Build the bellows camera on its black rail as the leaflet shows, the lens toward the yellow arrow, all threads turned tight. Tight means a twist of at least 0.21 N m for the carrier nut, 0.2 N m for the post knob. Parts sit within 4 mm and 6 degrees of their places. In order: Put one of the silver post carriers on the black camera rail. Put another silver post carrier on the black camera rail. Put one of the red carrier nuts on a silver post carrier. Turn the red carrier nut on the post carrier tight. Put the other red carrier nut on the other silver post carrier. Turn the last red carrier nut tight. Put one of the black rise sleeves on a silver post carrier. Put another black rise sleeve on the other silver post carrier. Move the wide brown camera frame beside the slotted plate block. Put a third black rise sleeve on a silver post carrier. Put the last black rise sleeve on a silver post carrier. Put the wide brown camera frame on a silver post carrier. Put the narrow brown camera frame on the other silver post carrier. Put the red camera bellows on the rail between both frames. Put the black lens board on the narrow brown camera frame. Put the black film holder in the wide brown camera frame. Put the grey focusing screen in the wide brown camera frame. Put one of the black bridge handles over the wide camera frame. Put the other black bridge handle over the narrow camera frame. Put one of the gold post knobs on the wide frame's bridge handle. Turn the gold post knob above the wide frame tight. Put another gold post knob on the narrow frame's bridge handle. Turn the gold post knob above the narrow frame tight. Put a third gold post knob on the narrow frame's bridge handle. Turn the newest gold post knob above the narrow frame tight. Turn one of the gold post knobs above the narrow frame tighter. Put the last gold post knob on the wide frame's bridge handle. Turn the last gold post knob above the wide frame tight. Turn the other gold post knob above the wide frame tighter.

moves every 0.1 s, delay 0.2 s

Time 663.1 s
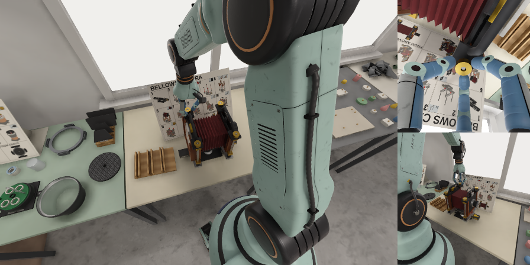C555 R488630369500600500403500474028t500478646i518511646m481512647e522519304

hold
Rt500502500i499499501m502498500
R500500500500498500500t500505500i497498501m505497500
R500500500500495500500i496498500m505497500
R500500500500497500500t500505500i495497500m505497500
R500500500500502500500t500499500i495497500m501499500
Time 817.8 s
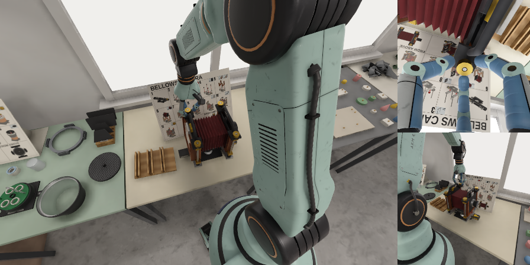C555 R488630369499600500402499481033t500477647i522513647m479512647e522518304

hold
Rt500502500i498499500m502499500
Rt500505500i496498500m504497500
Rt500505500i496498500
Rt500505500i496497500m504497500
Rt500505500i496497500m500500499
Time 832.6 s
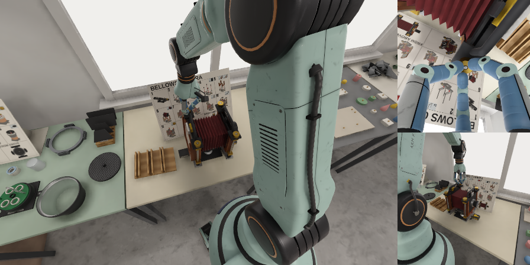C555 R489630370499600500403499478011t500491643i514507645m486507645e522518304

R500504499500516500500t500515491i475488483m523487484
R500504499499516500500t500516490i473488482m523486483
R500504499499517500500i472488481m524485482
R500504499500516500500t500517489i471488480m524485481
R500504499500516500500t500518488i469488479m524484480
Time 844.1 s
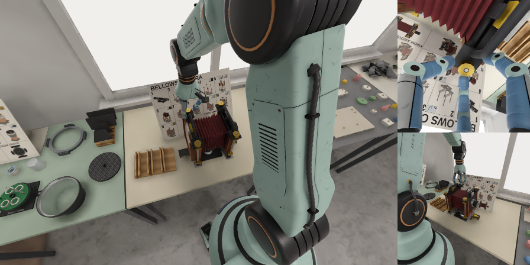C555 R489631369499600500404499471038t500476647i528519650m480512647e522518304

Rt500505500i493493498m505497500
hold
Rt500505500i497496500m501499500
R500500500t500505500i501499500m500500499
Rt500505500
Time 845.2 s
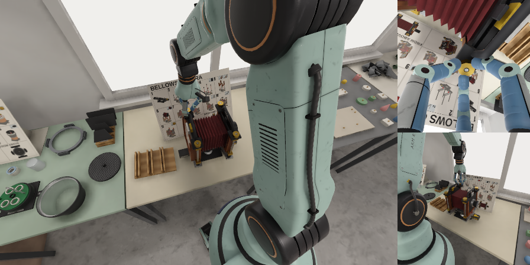C555 R489630369499600500404499471020t500487647i517511646m482510646e522518304

R500500499500506500500t500522486i471482479m529487481
R501503499499512499500t500516490i475484482m527489482
R501503499499516500500i474484481m527488481
R501503499499516500500t500517488i473484480m527487480
R501503498500516500500t500518488i471484479m528486480
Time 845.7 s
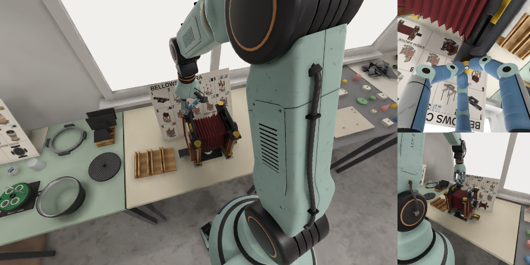C555 R489630370499600500401499483011t500493643i515508645m486506644e522518304

R500504498500517500500
R500504499499517500500
R500504499499516500500
R500504498500516499500t500519487i468486477m526484478
R500504498500517499500
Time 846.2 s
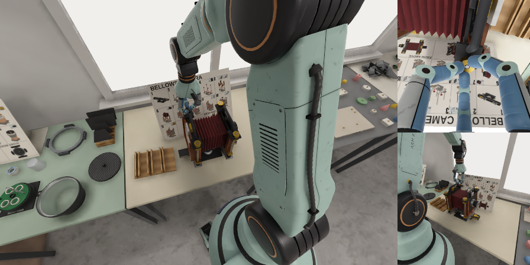C555 R489629370499600500401499513011t500492643i518505645m489508644e522518304

R500504499499517500500
R500504499499516500500
R500504499499516500500
R500504499499516500500
R499504499500517500500
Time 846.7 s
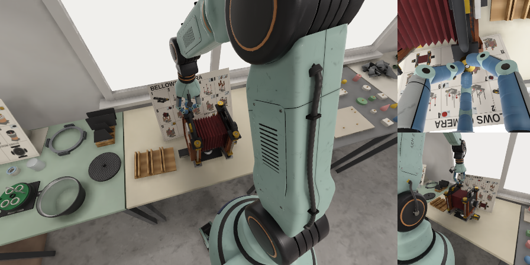C555 R489630370499600500409499541012t500493643i519501645m491511644e522518304

R499504499500516500500
R498503499500512500500
R498503499500508500500
R498503499500506500500
R497503499499506500500i466497480m521479481
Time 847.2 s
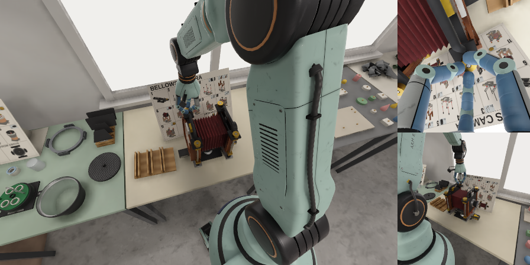C555 R489630370500600500422500563012t500493643i520496644m493513643e522518304

R497503500500506501500
R496502498500506501500i478500487
R495502497500509500500
R495502498499512500500m518482483
R494502498499509501500t500516489
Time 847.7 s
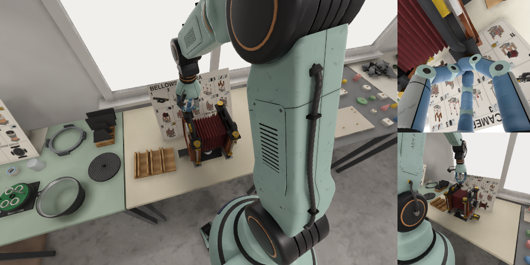C555 R490630370500600500430500572003t500495642i510494639m496510642e522518304

hold
hold
R498500500500500500500
hold
hold
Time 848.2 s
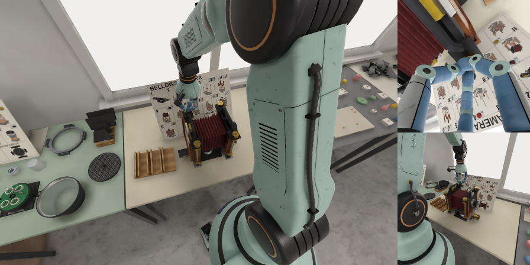C555 R490630370500600500438500578002t500495642i510494639m497509641e522519304

R496500498
R499500500500500500500
hold
Rt500514490m514485485
Ri479499487m511487488
Rt500513490m510487488
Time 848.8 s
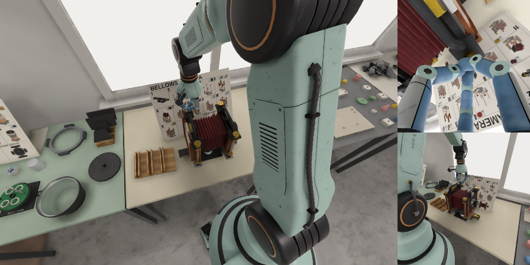C555 R491630371501600500438501578000t500496641i510494639m501507639e523519305

Ri480500487m510488488
R499500500500500500500t500512490i481500487
Rm509489489
Rt500511491i482501488
Rm506490492
Rt500509492i485500489m506493494
Rt500502496i493505497m497498501
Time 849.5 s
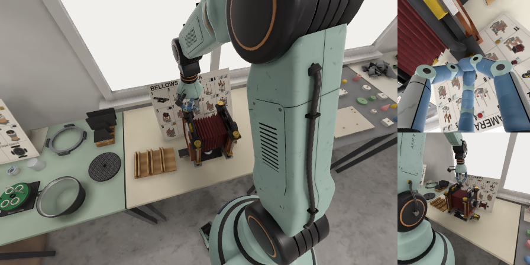C555 R491630370501600500438501578000t500497640i510495638m505506635e523518305

Rt500486503i508514506m482507509
Rt500477506i518519510m473512512
Rt500477507i518517508m476511510
Rt500488503i516514507m486504504
R500503500t500496501i512513506
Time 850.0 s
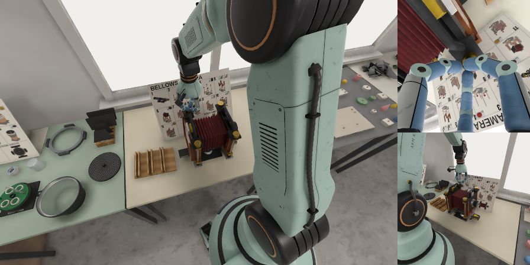C555 R491630370501600500438500578015t500483643i514503641m491511642e523518305

Rt500499500i510511506m497498500
Rt500501500i509511506
Ri509511506m500499500
R498504500i509511506
R495504499500501500500t500501500i510511506m500499500
R493503498i510511506
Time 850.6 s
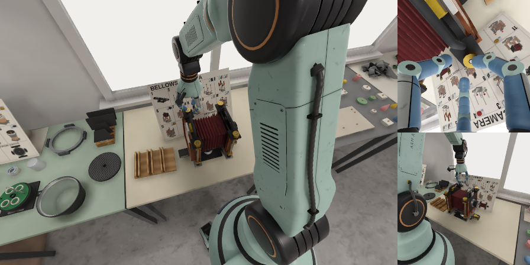C555 R491629371500600500438500578036t500472646i520510644m477515646e523518304

R495500498i511511506
R497497499i508506503
R499493500500500500500i497495497
R501494499t500501500i494492496m501499500
R501496500
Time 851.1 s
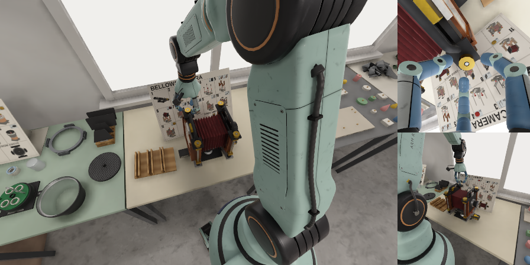C555 R489628370500600500438500579044t500473646i529521651m477514646e523518303

Ri497497499
hold
hold
R500500499500493500500i499499500
R500500499500485500500t500507498i491494496m509495497
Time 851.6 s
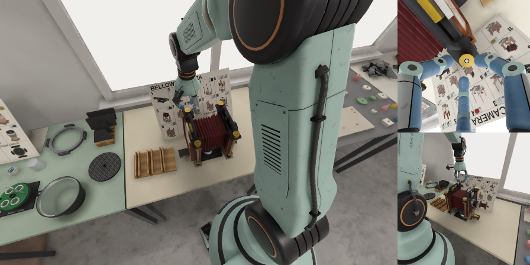C555 R489626370500600500438500579036t500474646i523513647m478513646e523517303

R500500500500477500500t500503500i498499500m502499500
R500500500500471500500t500508498i489494496m510494496
R500500500500467500500t500498501i502501501m498501501
R500500500500465500500i503502502m497502502
R500501500501464500500t500497502
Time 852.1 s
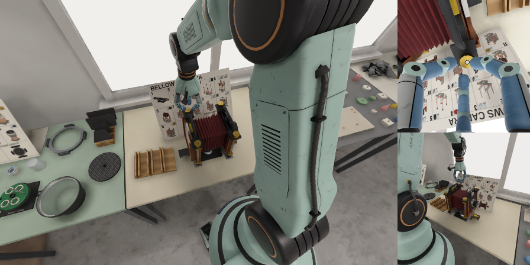C555 R489626369499600500413500549020t500481645i515509644m485509644e523517303

R500501500501464500500t500499501
R500500500500468499500
R500500500500473499500
R500500500500481500500
R500500500500487500500
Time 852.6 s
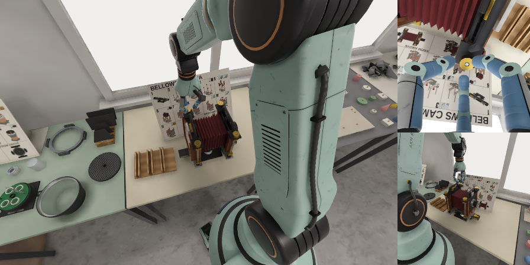C555 R489626370500600500401500487030t500477647i519511647m480512647e523517303

R500500500500494500500
hold
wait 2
R500502500
R500504500
R500505500
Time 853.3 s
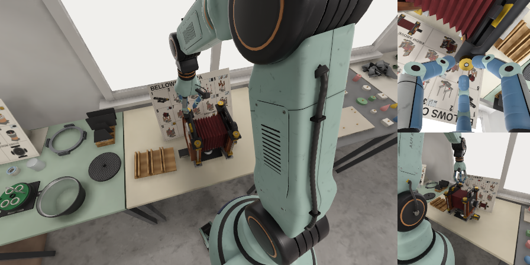C555 R489627369500600500404499471030t500477647i520511647m480512647e523517303

R500505500
R500505500
R500504500
R500504500
R500504500
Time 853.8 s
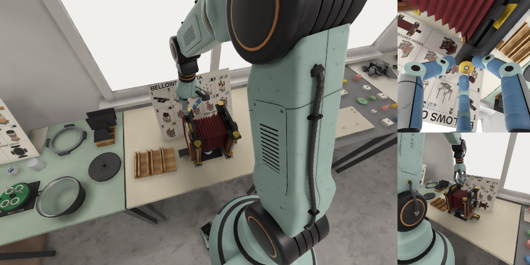C555 R489629369500600500404499471030t500477647i519512647m480512647e523518304

R500503500i501499500
Ri502499500
hold
hold
Rt500506500i497496500m504497500
hold
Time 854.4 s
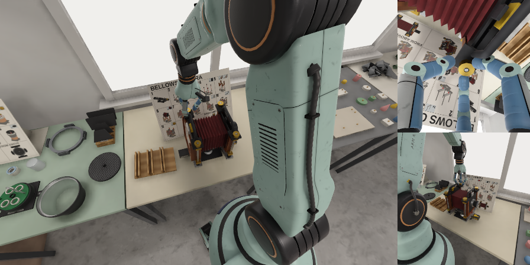C555 R489630369500600500404499471030t500477647i518512646m480512647e522519305

Rt500506500i501499500m502499500
Rt500506500m500500499
Rt500506500
Rt500506500i501499500
Rt500505497i494495497m508496497
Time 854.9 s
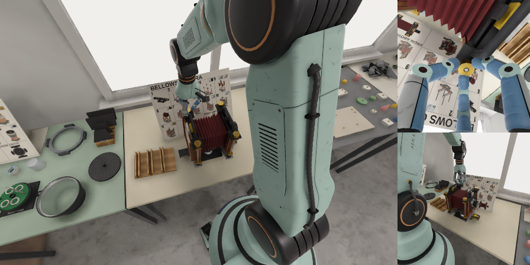C555 R489630369500600500404499471023t500486647i518512647m481511647e522518304

Rt500514491i481487489m521488489
Rt500523484i471481479m531483479
Ri471481479
R500500500500503500500t500517490i477485486m523489486
R501503499500510500500i480487487m522491487
R501503499500514500500i479486486m523490486
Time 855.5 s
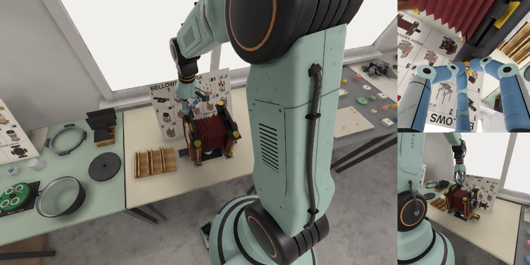C555 R489630370499600500404499472011t500494643i514510644m485505645e522518304

R501503499500516500500t500513492i477486485m523489485
R500503499499516500500t500514491i476486484m524488484
R500504499499516500500t500515490i474486483m524487483
R500504499500517500500t500516490i473487482
R500504499500517500500t500517489i471487481m524486482
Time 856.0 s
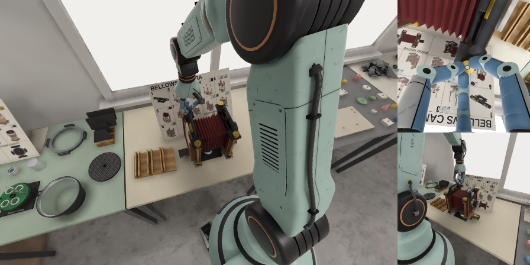C555 R489630370499600500400499498011t500493643i517507645m487507645e522518304

R500504499499516500500t500518488i470487480m525484481
R500504499499516500500i469487479m525483480
R500504499500516499500t500519487i468487478m526482479
R500504499500516499500
R500504500499516500500
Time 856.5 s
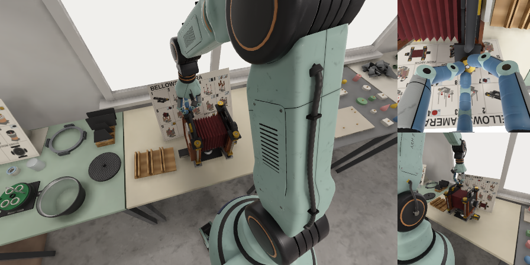C555 R489629370499600500404499528011t500493643i519503645m489510644e522518304

R500504500499517500500
R499504499500517500500
R499504499500516500500
R499504499500516500500
R498503499500517500500
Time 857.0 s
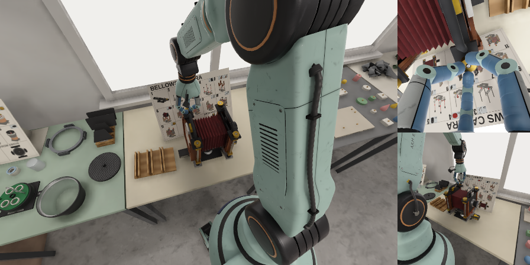C555 R489630370500600500416500555012t500494643i520499644m493513644e522518304

R497503499500517500500
R497503500499516501500
R496502499499512501500i478500487
R495502498500506500500m517482482
hold
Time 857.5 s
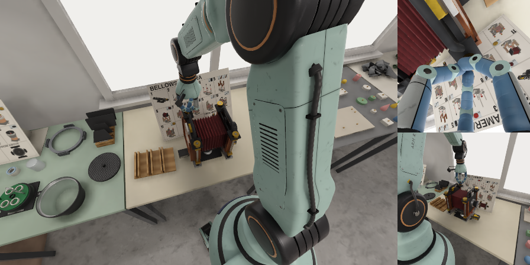C555 R490630370500600500436500577002t500495642i510494639m497510642e522518304

R494502498
hold
R498500500500500500500
hold
R497500499m516484484
Rt500515489
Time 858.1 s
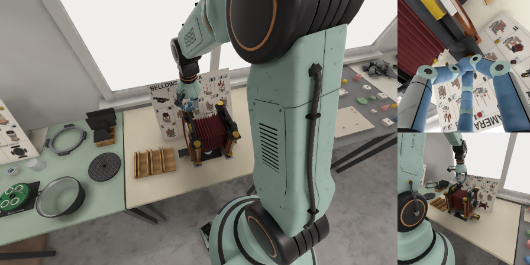C555 R491630370501600500438500578000t500497642i510495639m497508641e522518304

R499500500500500500500
hold
hold
Rt500514490i479499487m511486488
Ri480499487m511487488
Rt500513490
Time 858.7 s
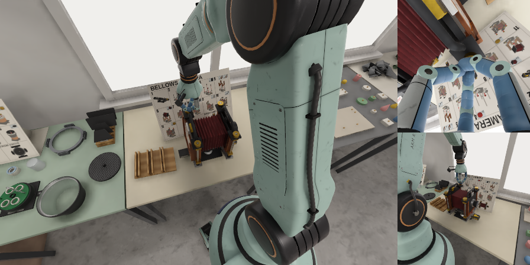C555 R491630370501600500438501578000t500497641i510495639m501508639e522518305

R499500500i481500487m510487488
Rt500512490m510488488
Ri482500488
R499500501i483500488m509489489
R498500501t500510491i486497489m510493490
R495500500500497501500t500502497i493501496m502498498
R492500499500495502500t500487503i507509504m487506508
R492500499500495501500t500479506i516516509m476513513
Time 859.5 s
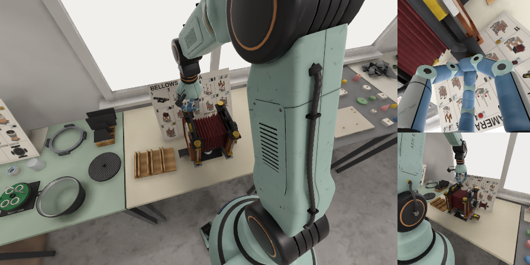C555 R491630370501600500437501578001t500497640i511494637m507507633e522518305

R495501499500496500500t500480505i516515509m475507511
R499502500500496500500t500489503i513512508m484508507
R500503501500495500500t500498501i510511507m489500504
R499504500500491500500i510512508m496498501
R499504500500485500500i509512507m499496500
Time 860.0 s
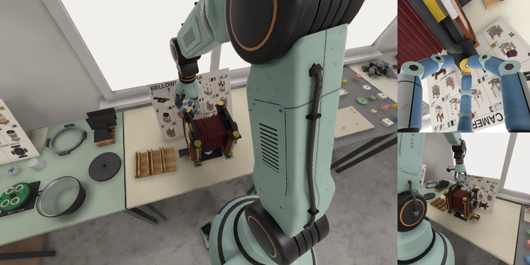C555 R489630370500600500431500572030t500475646i518504642m482517646e522518304

R499505501500473500500i509513507
R499505501500462499500i510514507
R499505500500457499500t500501500i511514507
R499506500500456499500
R500506500501457499500i513510507
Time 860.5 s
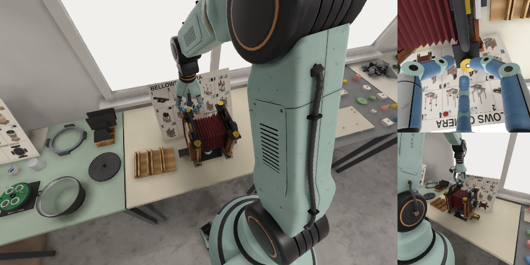C555 R489629370499600500403499524029t500476646i515512645m479513647e523518304

R500507499501461499500i514509507
R500507499500476499500i515509506
Ri499494498m501499500
Ri495491496
Ri494491496
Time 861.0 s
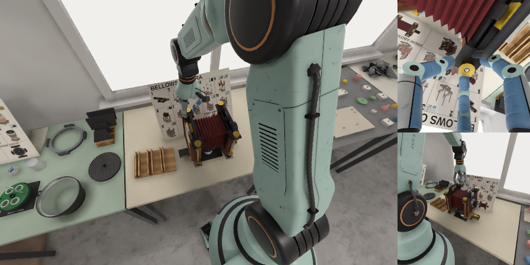C555 R489630370499600499404499471039t500476646i527522651m479513647e522519305

Rt500503500i492491497m503497499
Rt500504501i494493499m505497500
Rt500504501
R501500500t500505500i501499500m500500499
Rt500506500i501499499m500500499
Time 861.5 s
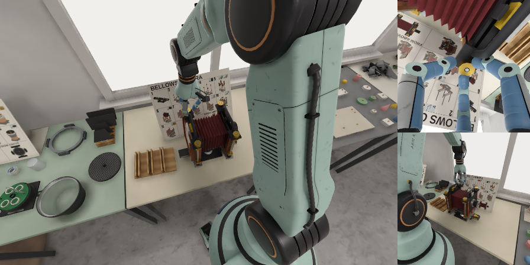C555 R489630370499600500404499471026t500479647i518512647m482510647e522519305

Rt500506500
Rt500505500
Rt500506500
Rt500503499i497496499m503498499
Rt500512493i484488491m517490491
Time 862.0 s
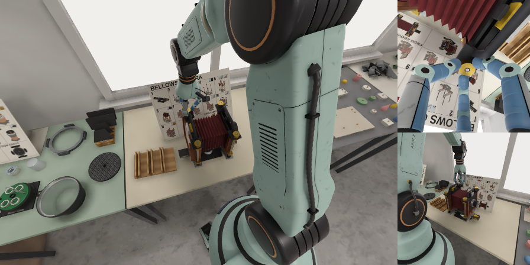C555 R489630370499600500404499471022t500487647i518513647m481511647e522518305

Rt500521485i473481481m528484481
Rt500526482i468479475m533482476
Rt500521487i473482481m527486482
R501502499500505500500t500512493i480486487m521491487
R500503499500512500500t500513492i479486486m523491486
R500503499500515499500i478486485m523490485
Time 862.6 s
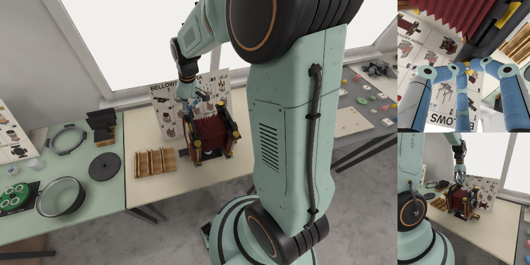C555 R489630370499600500404499472010t500495643i514510645m485505645e522518304

R501503499499516500500t500515490i476486484m523489484
R500503499499516500500i475486483m524488484
R500503499500516500500t500516489i473486482m525487483
R500504499500516500500t500517489i472486481m525486482
R500504499500517500500t500518488i470486480m525485481
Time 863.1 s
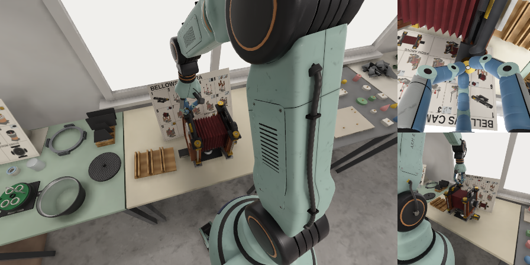C555 R489629370499600500400499499011t500494643i517507645m487507645e522518304

R500504499500517500500i469486479m526484480
R500504499499517500500t500519487i468486478m526483479
R500504500499516500500
R500504500500516499500
R500504500500516499500
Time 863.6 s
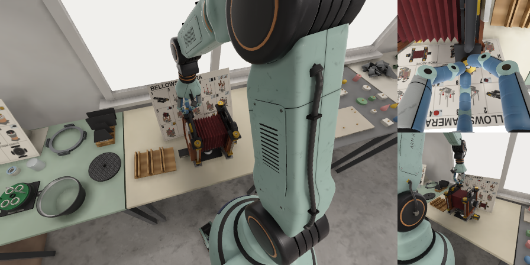C555 R489629370499600500405499532011t500494643i519503645m489510644e523518304

R499504500500517500500
R499503499500517501500
R499503499500516500500
R498503500499516500500
R497503500499516500500
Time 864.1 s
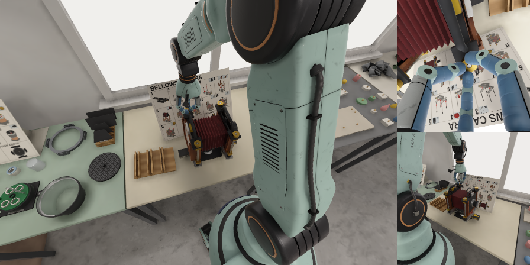C555 R490630370499600500417499556011t500495643i520498644m492512644e522518304

R497503500500516501500
R496502499500516501500i478499487m519483482
R495502498500511500500
hold
R494502499500501501500
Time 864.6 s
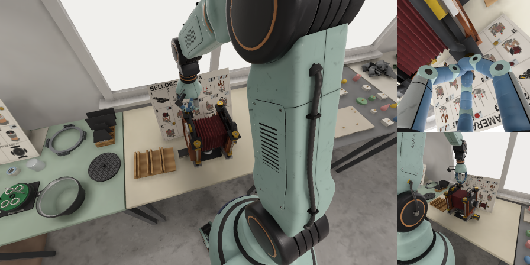C555 R490630370500600500437500578000t500496642i510494639m496509642e522518304

hold
R498500500500500500500
hold
hold
Rm516484484
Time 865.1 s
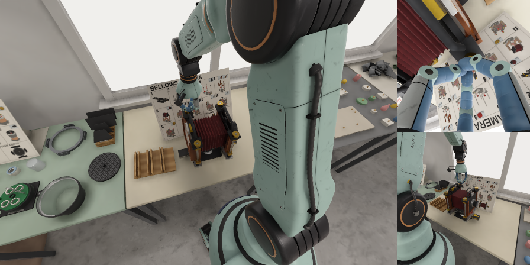C555 R491630370501600500438501578000t500497642i510495639m497508641e522518304

R499500500500500500500
hold
Rt500515489m516485484
Ri479499487m515485485
Rt500514489i480499487m515486485
R500500500
Rt500513489i481499487m514486485
Ri482499487m513487486
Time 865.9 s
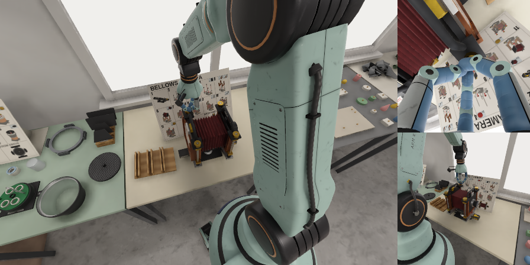C555 R491630370501600500438501578000t500498641i510495639m498508640e523518304

Rt500512490i482500488
R498500500500499500500t500511491i484498489m511490489
R495500499500497501500t500501497i493503496m503495496
R492501498500496501500t500485504i507511505m488503505
R492501498500495501500t500479505i516516509m479509509
R495501499500495501500t500480505i515515508m480509509
